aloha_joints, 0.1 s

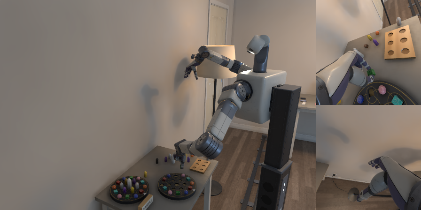R joints 98 23 -70 91 -116 97 -119, 605 -54 572, 0 0 -100, 100 0 0, 96, tips 15 -12 123, 21 106 124, 4 106 125, -13 107 122, -28 104 102. L joints -24 57 -15 108 61 -30 -26, 346 320 65, 0 0 -100, -78 63 0, 7, tips 15 -30 124, 16 -60 125, 6 -45 63, -10 -43 56, -22 -42 51. Torso joints 847. Camera -529 1269 886, 72 -62 -30, -66 -75 -2
[-0.417, 0.992, -0.265, 1.877, 1.057, -0.530, -0.447, 0.08, 0.015, -0.030, 0.124, 0.016, -0.060, 0.125, 0.006, -0.045, 0.063, -0.010, -0.043, 0.056, -0.022, -0.042, 0.051, 1.714, 0.401, -1.222, 1.585, -2.033, 1.700, -2.069, 1.00, 0.015, -0.012, 0.123, 0.021, 0.106, 0.124, 0.004, 0.106, 0.125, -0.013, 0.107, 0.122, -0.028, 0.104, 0.102, 0.847]

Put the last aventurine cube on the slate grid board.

[-0.430, 1.107, -0.290, 1.768, 1.404, -0.440, -0.744, 0.00, 0.017, -0.043, 0.120, 0.018, -0.048, 0.121, 0.006, -0.045, 0.063, -0.010, -0.043, 0.056, -0.021, -0.042, 0.051, 1.714, 0.401, -1.222, 1.585, -2.033, 1.700, -2.070, 1.00, 0.015, -0.012, 0.123, 0.021, 0.106, 0.124, 0.004, 0.106, 0.125, -0.013, 0.107, 0.122, -0.028, 0.104, 0.102, 0.847]
